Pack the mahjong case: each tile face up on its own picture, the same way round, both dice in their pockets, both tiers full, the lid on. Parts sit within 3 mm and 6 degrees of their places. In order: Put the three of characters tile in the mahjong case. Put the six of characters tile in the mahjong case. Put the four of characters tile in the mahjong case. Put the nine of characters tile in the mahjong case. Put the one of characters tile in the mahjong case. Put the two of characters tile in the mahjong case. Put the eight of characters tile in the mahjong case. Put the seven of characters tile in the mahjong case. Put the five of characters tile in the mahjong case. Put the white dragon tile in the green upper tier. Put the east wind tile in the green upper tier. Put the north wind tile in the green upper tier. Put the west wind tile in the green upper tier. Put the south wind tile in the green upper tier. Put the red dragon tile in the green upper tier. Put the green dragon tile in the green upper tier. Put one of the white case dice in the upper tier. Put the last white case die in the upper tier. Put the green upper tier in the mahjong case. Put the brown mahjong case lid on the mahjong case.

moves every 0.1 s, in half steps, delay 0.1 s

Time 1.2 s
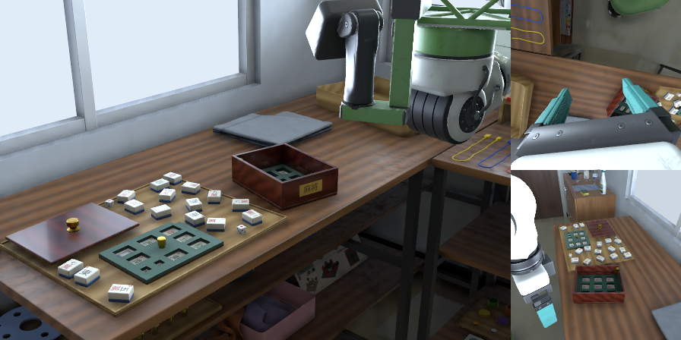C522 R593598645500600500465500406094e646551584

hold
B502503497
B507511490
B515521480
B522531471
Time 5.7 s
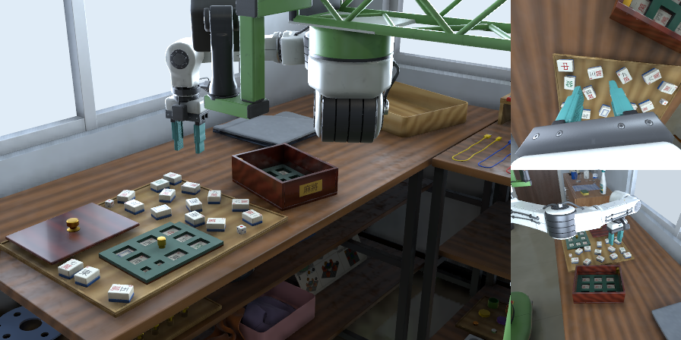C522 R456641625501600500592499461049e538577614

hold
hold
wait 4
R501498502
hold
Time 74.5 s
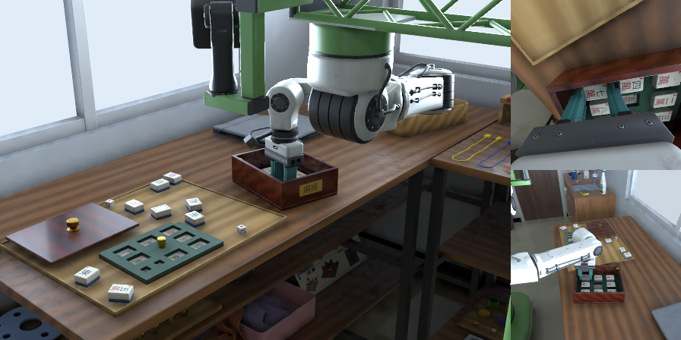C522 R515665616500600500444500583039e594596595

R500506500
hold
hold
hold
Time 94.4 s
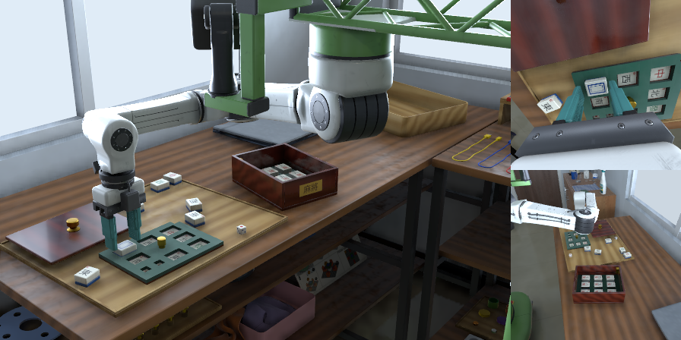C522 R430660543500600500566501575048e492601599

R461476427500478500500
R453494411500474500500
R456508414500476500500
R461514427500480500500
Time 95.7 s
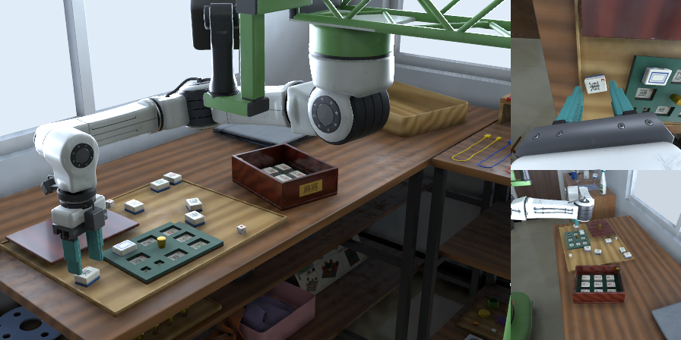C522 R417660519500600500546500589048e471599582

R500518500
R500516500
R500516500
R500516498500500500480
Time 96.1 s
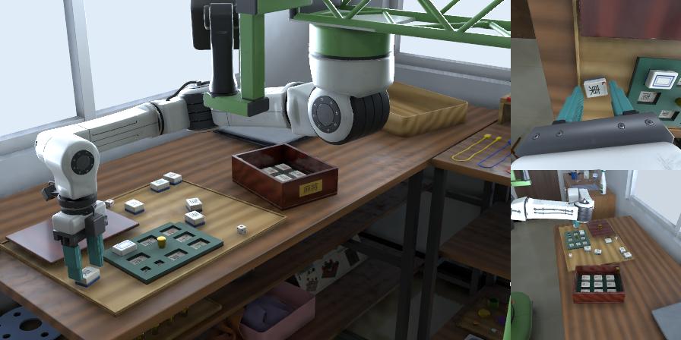C522 R417664519500600500546500589048e471600582

R502512499
R502506500
hold
hold
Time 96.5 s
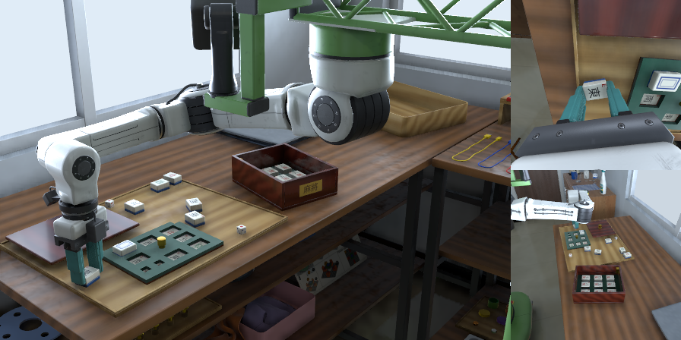C522 R418666519500600500546500589040e471602582

hold
hold
R500482500
R503464503e501488504
R525448514500506500500
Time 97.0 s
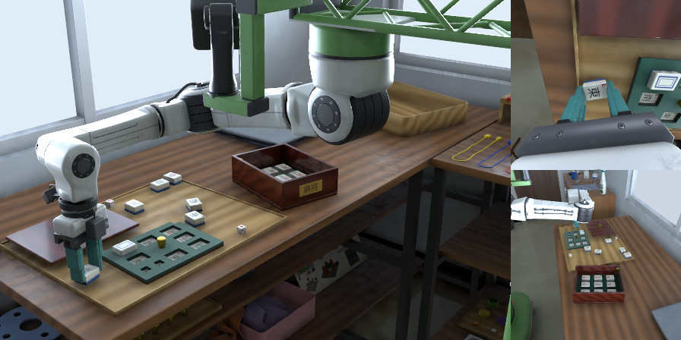C522 R417664519500600500546500589039e471601582

R555446527500512500500
R583454542500516500500
R599468550500518498500
R609478554500520498500
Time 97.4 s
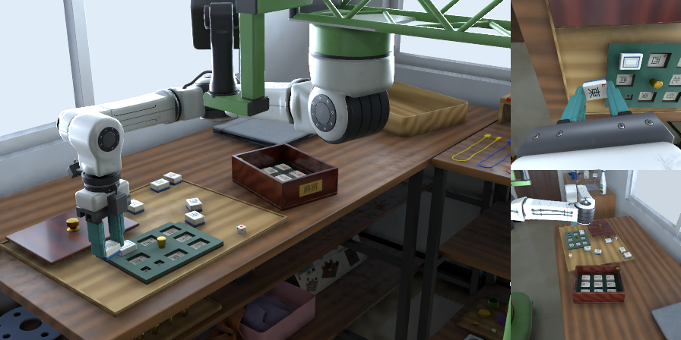C522 R430654526499600500554501584039e478597590

R609484554500520498500
R599490552500518498500
R586496545500514498500e587512543
R561506531500510498500e565514529
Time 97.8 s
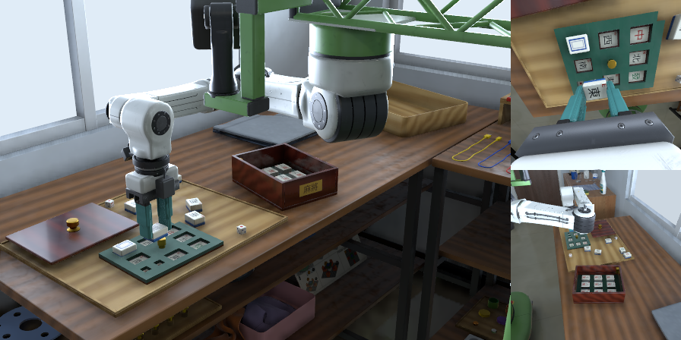C522 R451651537499600500564500576039e497596603

R535514516
R515512506
hold
hold
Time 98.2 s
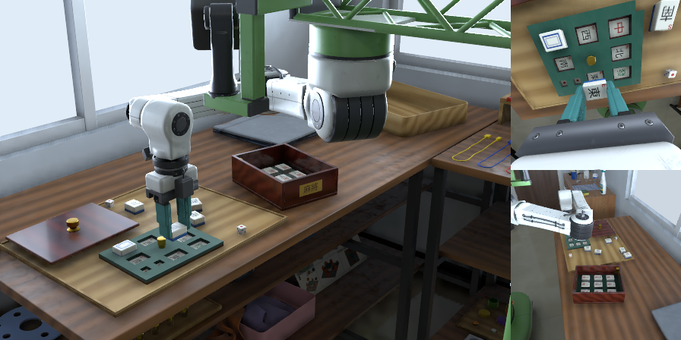C522 R458653540500600500567500574039e506598607

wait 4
R500512500
R500526500
R500532500
R500530502
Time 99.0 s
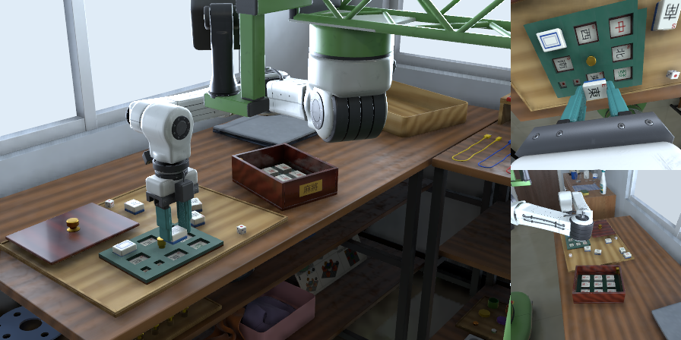C522 R458656540500600500567500574039e506600607

R500528500
R500526500
R500520500
R500514500
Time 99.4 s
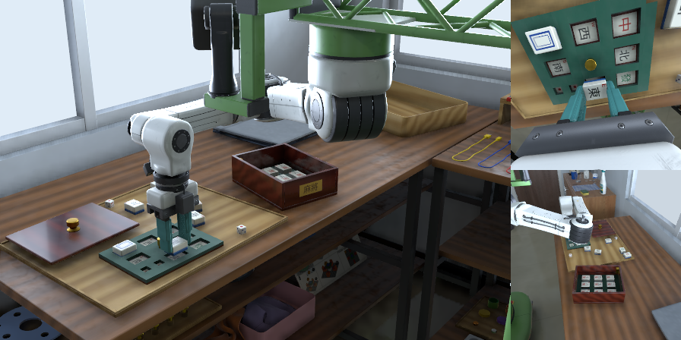C522 R458662540500600500567500574039e507603606

R500508500
R500506500
R500504500
R500504498
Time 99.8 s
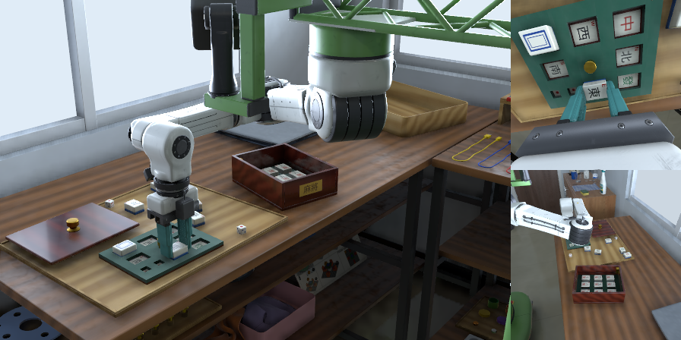C522 R458664540500600500567500574039e507604606

hold
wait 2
R500500500500500500510
R500500500500500500509
hold
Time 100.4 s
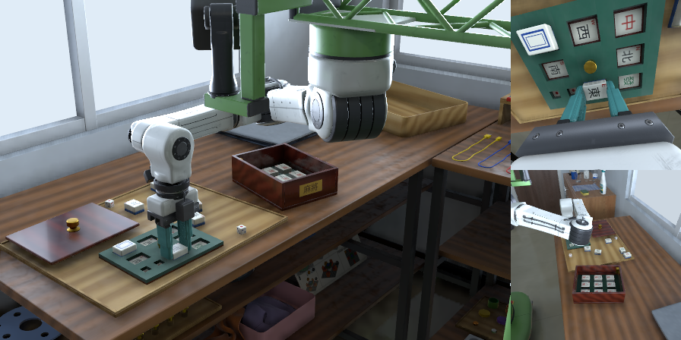C522 R458665540500600500567500574039e507605606

hold
hold
hold
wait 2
R502474500
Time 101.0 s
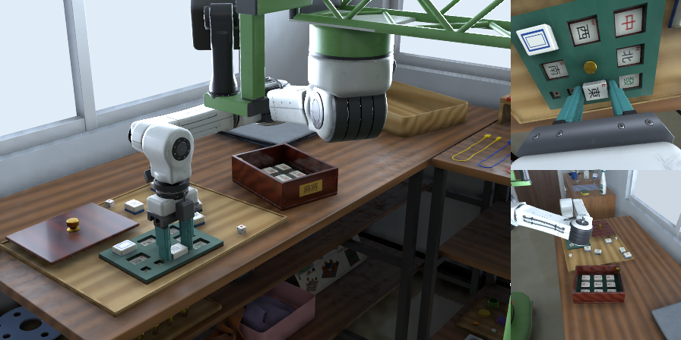C522 R458665540500600500567500574048e507605606

R499452506500496500500
R485444531500472500500
R468454560500444500500
R453472586500428500500e527452517
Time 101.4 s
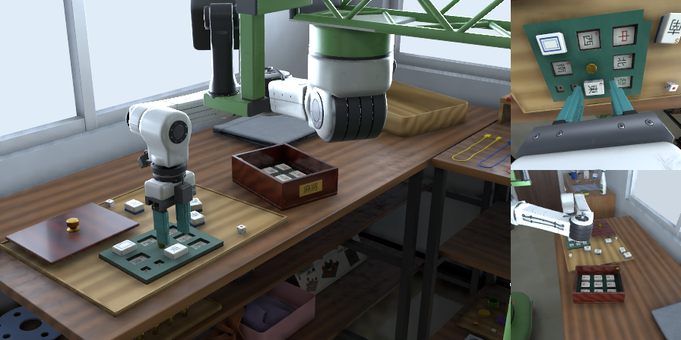C522 R456656544500600500556500583048e508599607

R444492598500420500500e525460514
R443502606500418500500e521478509
R442506608500416500500
R442506608500416500500
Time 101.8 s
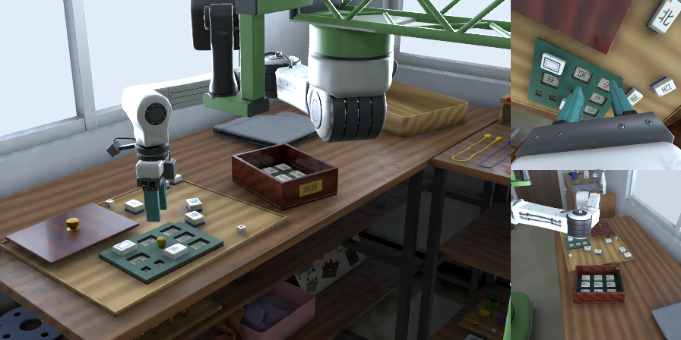C522 R444654565500600500502500600048e512591610

R443508606500418502500
R443508604500418502500
R446512600502420500500
R454516582502434500500
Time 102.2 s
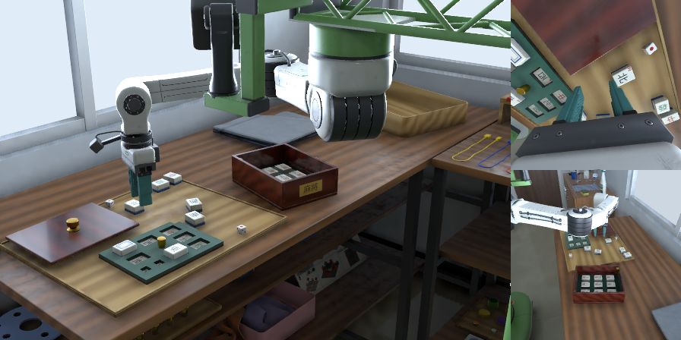C522 R432656587500600499446501584048e511590610

R469522552501458502500
R483520527501480502500
R494512509
R500504502500498500500
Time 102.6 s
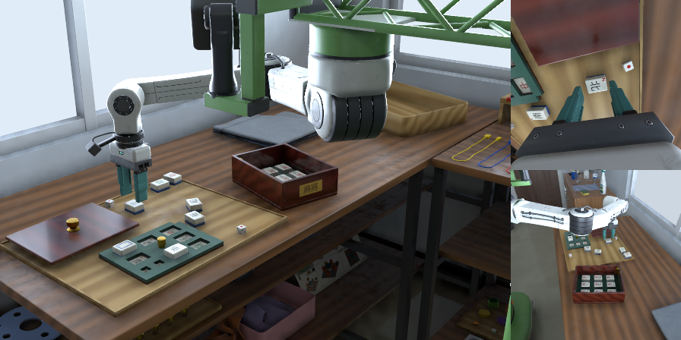C522 R426660597500600500426500567048e507591608

hold
hold
hold
R499508498
R499518498
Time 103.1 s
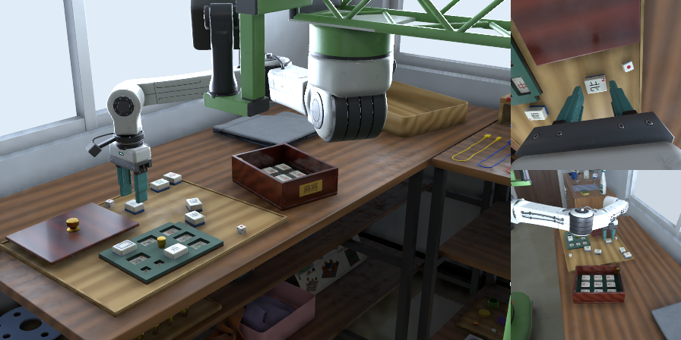C522 R426660597500600500425500567048e507592608

R500522500
R500522500
R500518500
R500516500500500500480
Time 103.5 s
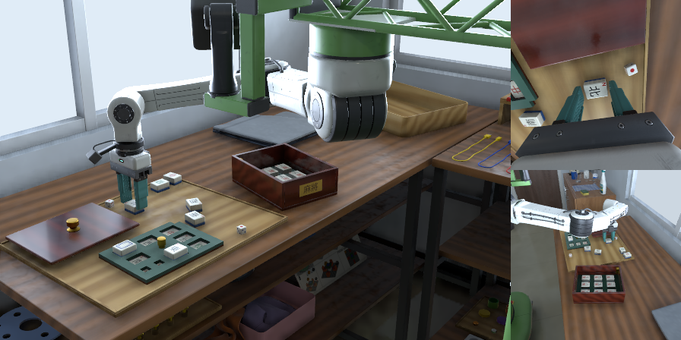C522 R426665597500600500425500567048e507594608

R500510500
R500506500
R500502500
hold
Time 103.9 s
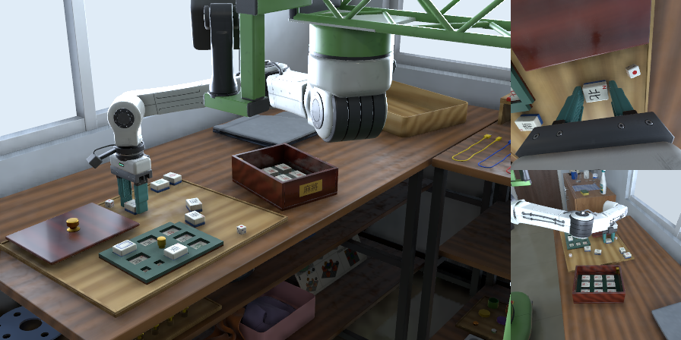C522 R426667597500600500425500567044e507595607

hold
hold
hold
R505480495500512500500
R514460485500528500500
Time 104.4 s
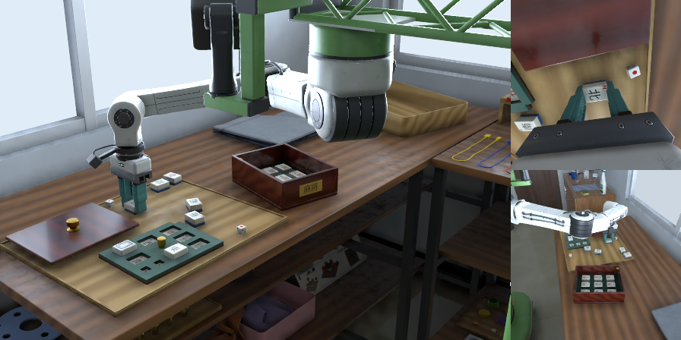C522 R426667597500600500425500567039e507595607

R533452463500556500500
R553456438500580500500
R567464423500590500500e546490515
R570472420500592498500e542500512
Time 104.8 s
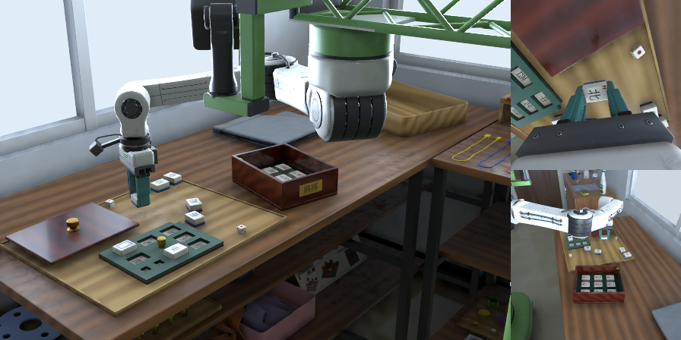C522 R432659590499600500455500589039e512591610

R572480418499594498500
R572480418498594500500
R570484420498592500500
R567488423498588500500
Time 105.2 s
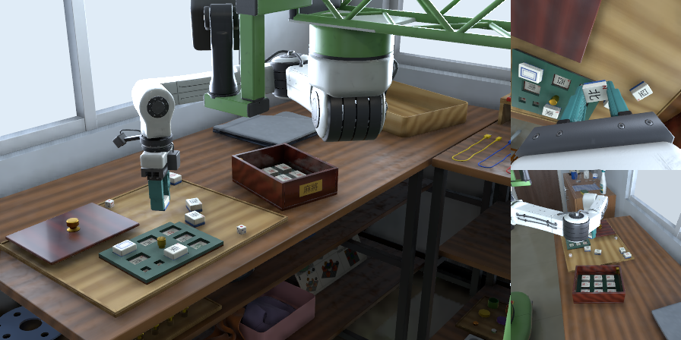C522 R447654573499600500521500598039e520591612

R556496437499570498500
R537508457500542498500
R520512476500520498500
R509508490
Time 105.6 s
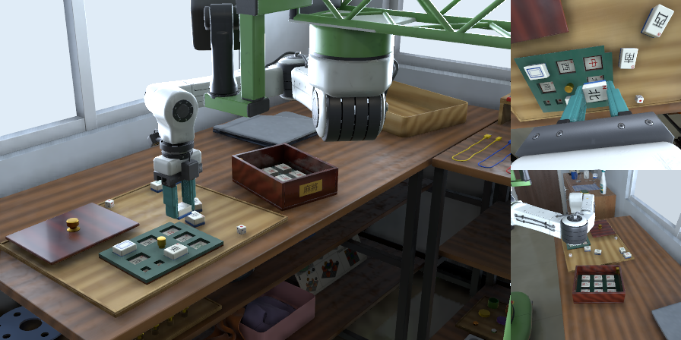C522 R459653560500600500565500576039e523592612

hold
hold
hold
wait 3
R500510500
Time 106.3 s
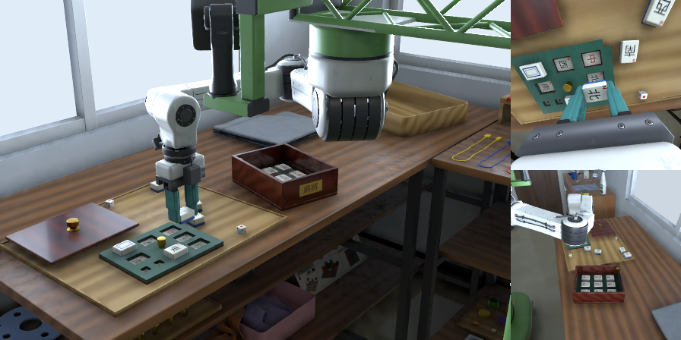C522 R460654559500600500567500574039e523593612

R500522500
R500528500
R500528500
R500528500
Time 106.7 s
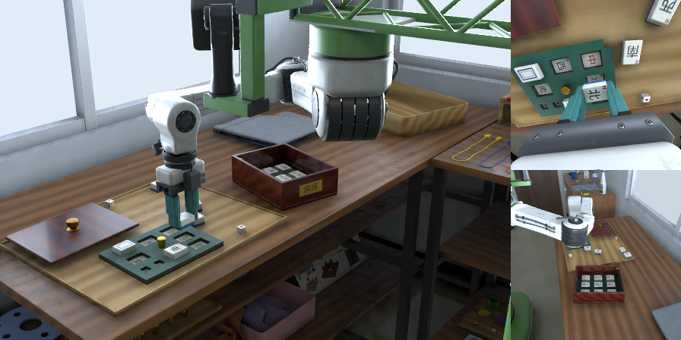C522 R460658559500600500567500574039e523595612

R500526500
R500520500
R500514500
R500508500
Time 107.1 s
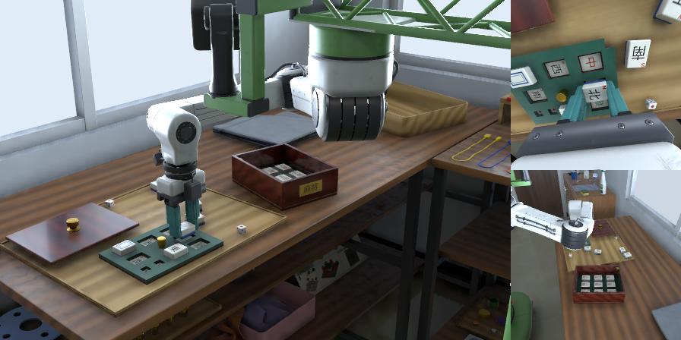C522 R460664559500600500567500574039e523598612

R500506500
R500504500
R500504500
hold
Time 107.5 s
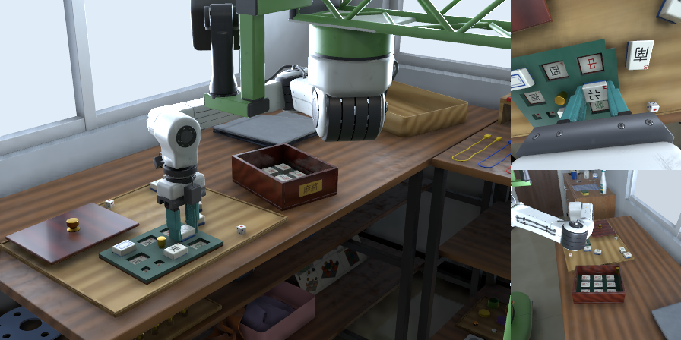C522 R460665559500600500567500574039e523599611

hold
hold
R500500498500500500510
R500500498500500500509
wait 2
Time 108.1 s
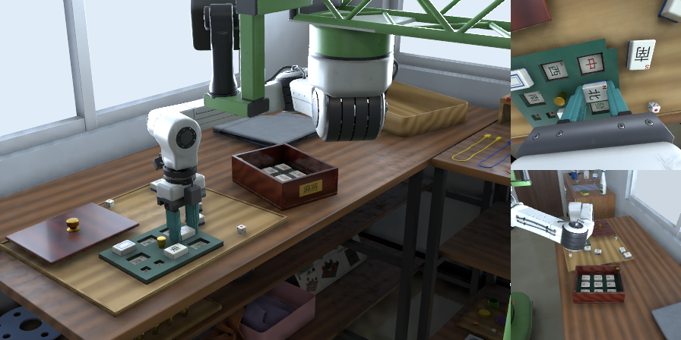C522 R460666559500600500567500574040e523599611

hold
hold
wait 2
R502478500
R501458504500496500500
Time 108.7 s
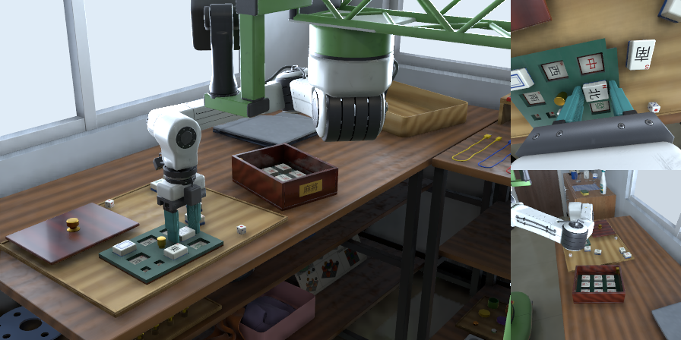C522 R460665559500600500567500574048e523599611

R502452527500474500500e519474506
R502458554500446500500e540468511
R503474583500428500500
R506488600500418500500
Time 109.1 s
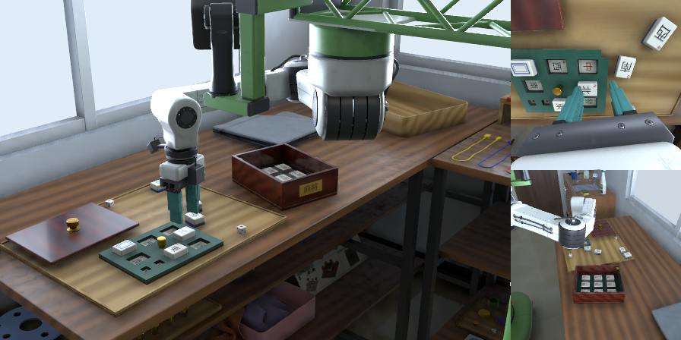C522 R460656567500600500545500589048e527594613

R506500608500414500500
R506504608500414500500
R504510595500422500500
R504514579500434500500
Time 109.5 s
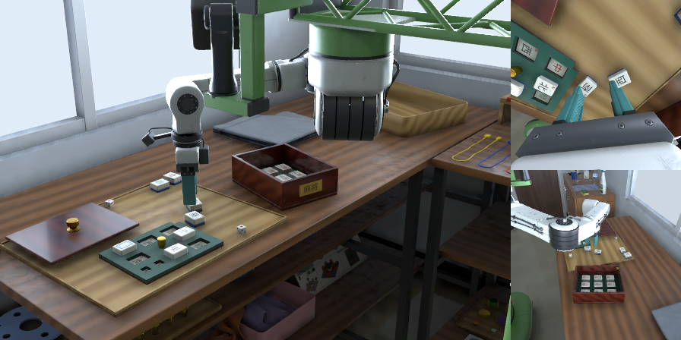C522 R461656589500600500487500599048e538589614

R502518554500458500500
R501518529502480500500
R502512511502492500500
hold
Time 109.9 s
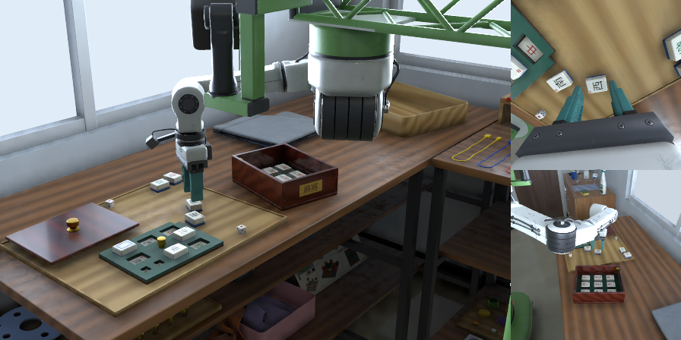C522 R461660599500600500461500592048e541589614

hold
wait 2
R500508500
R500518500
R498524500
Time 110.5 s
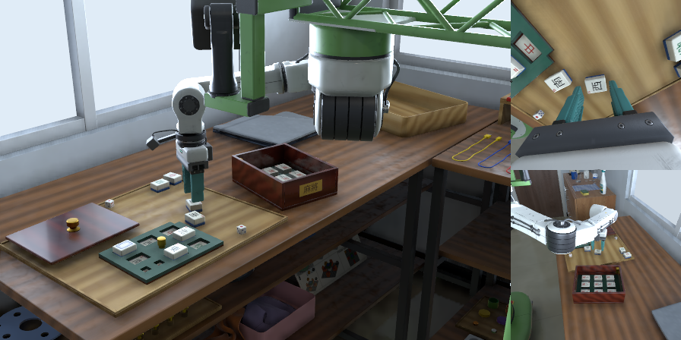C522 R461661599500600500461500592048e541590614

R498522500
R500520500
R500516500500500500480
R500510498
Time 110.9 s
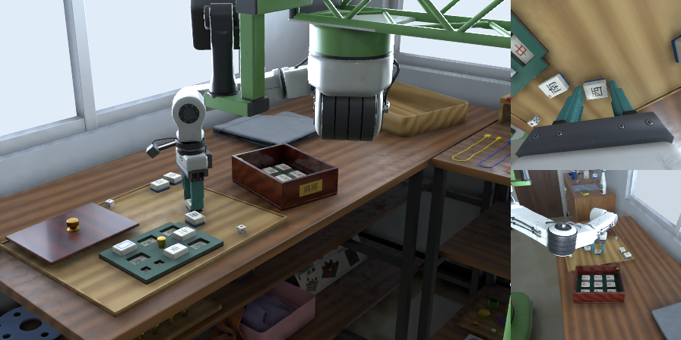C522 R461666599500600500461500592048e541592614

R500506498
hold
hold
hold
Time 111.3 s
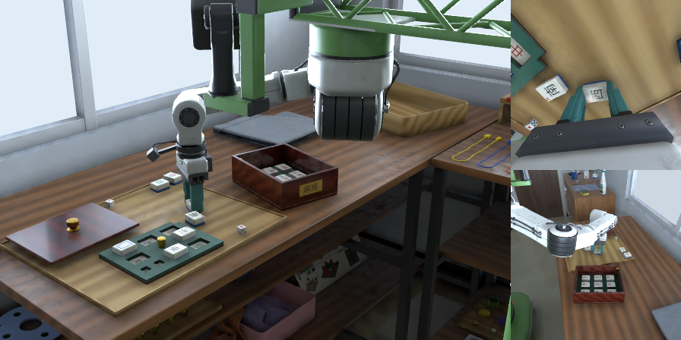C522 R461667599500600500461500592040e541593614

hold
hold
R500472500e506492501
R499446498500494500500
R490438479500464500500
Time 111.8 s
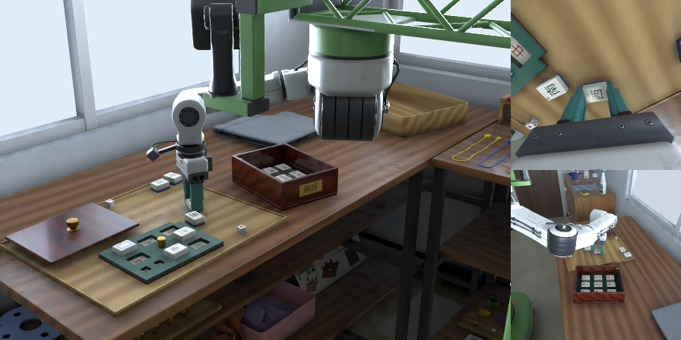C522 R461665599500600500461500592039e541593614

R482448461500430500500
R472464442500412500500
R468476433500408500500
R466486426500406500500
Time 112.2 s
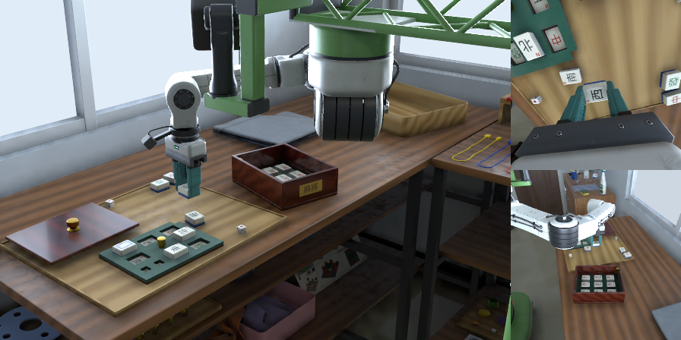C522 R458655592500600500427500568039e537586614

R466490426500406500500
R466492426498406500500
R466494426498408500500e437502489
R466494426500408500500e435506487
